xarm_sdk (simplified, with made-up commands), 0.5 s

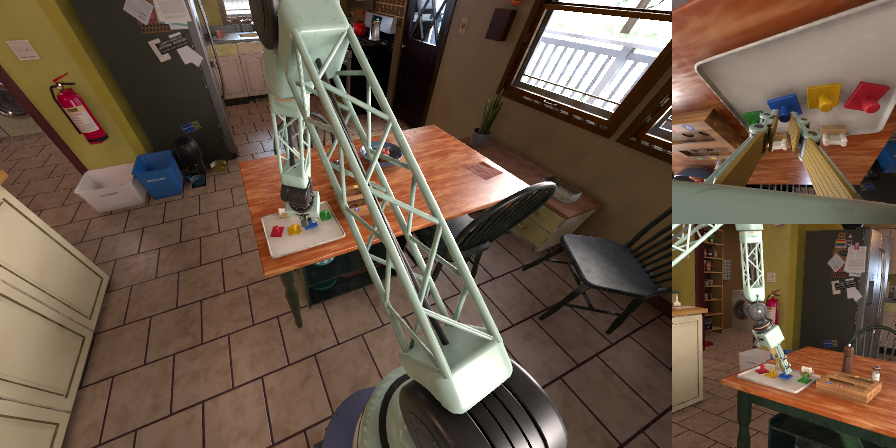R 843 -6 61, 47 -20 -86, 40 92 0, 22. Camera 55 180 838, 65 -26 -71, -37 -93 0
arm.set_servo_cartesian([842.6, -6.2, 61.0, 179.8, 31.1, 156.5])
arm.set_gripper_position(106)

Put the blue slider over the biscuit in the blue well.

arm.set_servo_cartesian([846.3, -60.7, 113.1, 179.9, 30.6, 155.6])
arm.set_gripper_position(100)
